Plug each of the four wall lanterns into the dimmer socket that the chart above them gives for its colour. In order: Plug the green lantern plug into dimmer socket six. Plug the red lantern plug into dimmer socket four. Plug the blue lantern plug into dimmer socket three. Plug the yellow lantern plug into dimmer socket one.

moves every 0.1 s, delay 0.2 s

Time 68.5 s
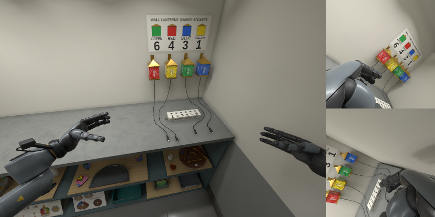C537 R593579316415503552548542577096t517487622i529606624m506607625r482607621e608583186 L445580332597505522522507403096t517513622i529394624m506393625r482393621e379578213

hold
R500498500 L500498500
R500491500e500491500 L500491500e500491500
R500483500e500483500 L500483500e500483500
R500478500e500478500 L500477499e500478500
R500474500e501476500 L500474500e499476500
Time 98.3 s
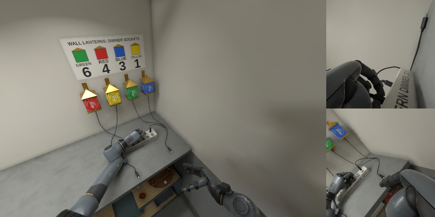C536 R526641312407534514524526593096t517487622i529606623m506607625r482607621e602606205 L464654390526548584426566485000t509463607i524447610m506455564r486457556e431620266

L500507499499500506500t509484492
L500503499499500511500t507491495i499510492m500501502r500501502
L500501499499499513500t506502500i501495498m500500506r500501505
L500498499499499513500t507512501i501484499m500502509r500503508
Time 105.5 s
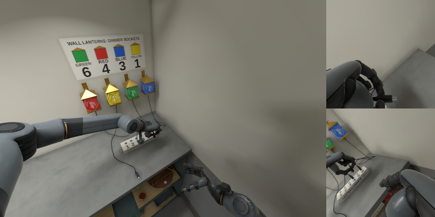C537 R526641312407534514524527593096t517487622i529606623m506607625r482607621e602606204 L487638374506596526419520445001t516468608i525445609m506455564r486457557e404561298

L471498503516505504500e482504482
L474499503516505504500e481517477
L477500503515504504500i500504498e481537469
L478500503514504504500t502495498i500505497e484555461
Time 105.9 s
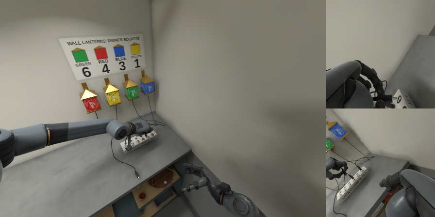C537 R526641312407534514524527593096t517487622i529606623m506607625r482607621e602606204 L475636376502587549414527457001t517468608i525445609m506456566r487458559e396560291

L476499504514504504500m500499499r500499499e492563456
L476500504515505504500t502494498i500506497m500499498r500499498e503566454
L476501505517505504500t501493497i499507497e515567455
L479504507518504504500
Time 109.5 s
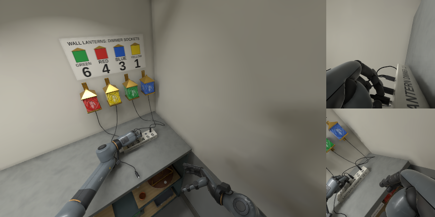C536 R526641312407534514524526593096t517487622i529606623m506607625r482607621e602606205 L457653386519552583418556484000t511465606i525446609m506455563r486457556e423620260

L500512498499500493500
L500512498499499495500
Lt509486493
L501511499
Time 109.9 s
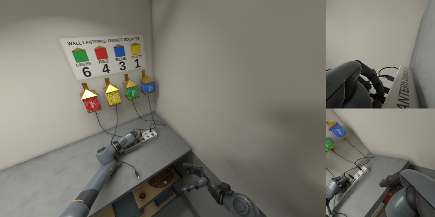C536 R526641312407534514524526593096t517487622i529606623m506607625r482607621e602606205 L457654385525549583424564485000t511464606i525446609m506455563r486457556e426621261

L501511499499500500500
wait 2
L501507499499500505500t506491496i499511494
L501504499499500510500t502498499i500503499
L501501499499500513500t500501500i500499500
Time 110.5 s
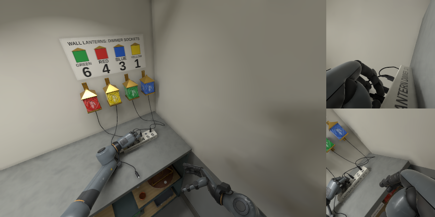C536 R526641312407534514524526593096t517487622i529606623m506607625r482607621e602606205 L457654386525549584425564484000t510464606i525446609m506455563r486457556e427621261

L500498499499500513500t500502500i500498500
L500495500499500512500t500502500i500498500
L501493499500501511500t500502500i500498500
L501492494500501507500t502507501i501492500m500501503r500501503
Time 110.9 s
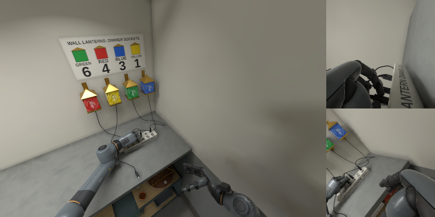C537 R526641312407534514524526593096t517487622i529606623m506607625r482607621e603605204 L457654385516554583415550483000t510465606i525444609m506455563r486457556e421620259

L500492488t504513501i501487500m500501507r500502506
L500491483t506511502i501488500m500502507r500503507
L501489479499500499500t505506501m500500507r500501506e489499480
L500485477493498498500m500500505r500500505
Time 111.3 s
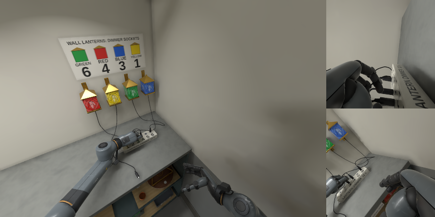C537 R526641312407534514524527593096t517487622i529606623m506607625r482607621e602605204 L457651382510556582410541483009t511472607i525437609m506456566r487458559e415618256

L500481476487496497500t502499500r500500503
L500481475483496497500m500500502r500500502
L501482475483496496500
L502485477483496496500
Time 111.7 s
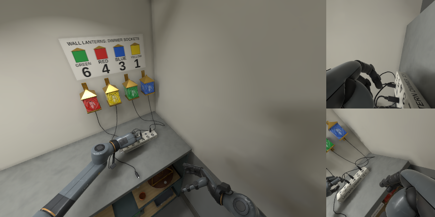C536 R526641312407534514524527593096t517487622i529606623m506607625r482607621e602606204 L457645372509564577412541477018t516478608i526430609m506457574r487460566e403613250

L503490478482496496500
L503495479482495496500
L503501480482495496500
L504505481483495496500
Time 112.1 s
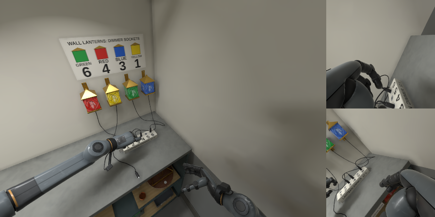C536 R526641312407534514524526593096t517487622i529606623m506607625r482607621e602606204 L459639361509581558416537461018t517477608i526430609m506457574r487460566e383587256

L505507482483495496500
L505508482482496496500
L506508481482496496500
L506508480482495496500e502489508
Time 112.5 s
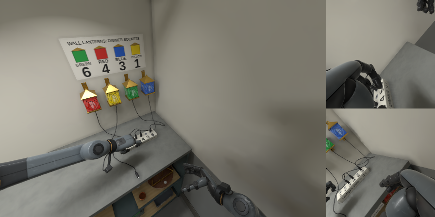C537 R526641312407534514524526593096t517487622i529606623m506607625r482607621e602606204 L460642351510592537421530446018t517477608i526430609m506457574r487460566e380567266

L505508481483495497500
L506509481483496497500
L506509481482496496500
L506509481482496496500
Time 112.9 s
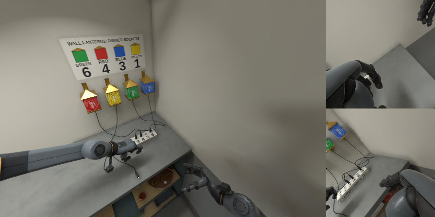C537 R526641312407534514524527593096t517487622i529606623m506607625r482607621e602606204 L463646342514598512427518435018t517477608i526430609m506457574r487460566e381561269

L506510482483496496500
L505512486485496497500
L503516489486496497500
L502521493487497497500
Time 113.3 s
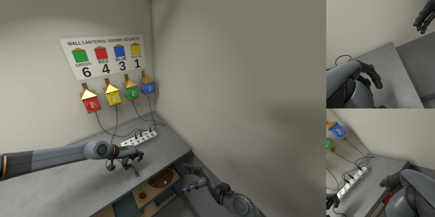C537 R526641312407534514524527593096t517487622i529606623m506607625r482607621e602606204 L465649334519598490431506428018t517477608i526430609m506457574r487460566e382563271

L501525497489497498500
L500521500492498498500
L499516501495498499500
L500509500
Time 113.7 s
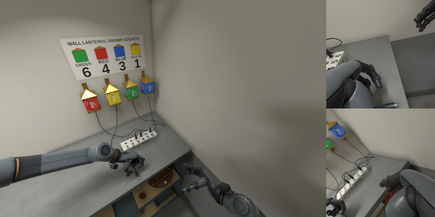C537 R526641312407534514524526593096t517487622i529606623m506607625r482607621e602606204 L467658329524592469435492424018t517477608i526430609m506457574r487460566e384569273

L500503499499500500500
L500500500
hold
hold
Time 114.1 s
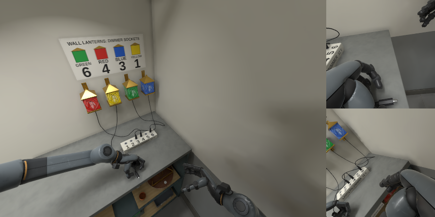C537 R526641312407534514524527593096t517487622i529606623m506607625r482607621e602606204 L467663329526590465436489424018t517477608i526430609m506457574r487460566e385573274

hold
L499505498t500495500i499505500
L498511497
L498512498500501500500i499505500
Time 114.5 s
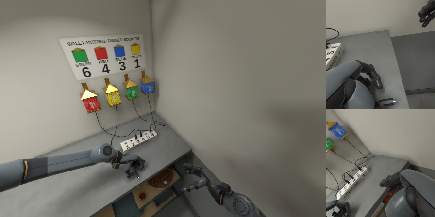C537 R526641312407534514524527593096t517487622i529606623m506607625r482607621e602606204 L467663329526590465436489424018t517477608i526430609m506457574r487460566e386573274

L499509499i499505500
L500505500i499505500
Lt500499500i499506500
Lt500497500i499505500
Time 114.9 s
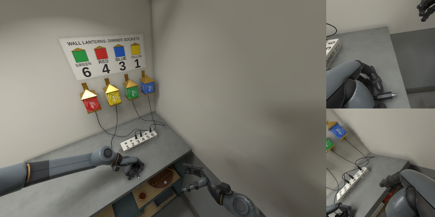C537 R526641312407534514524527593096t517487622i529606623m506607625r482607621e602606204 L466668328526590465435489424009t517472608i525437609m506457574r487460566e386576274

Lt500496500i499506500
Li499506499
Lt500497499i499506499
Lt500500499i500502499
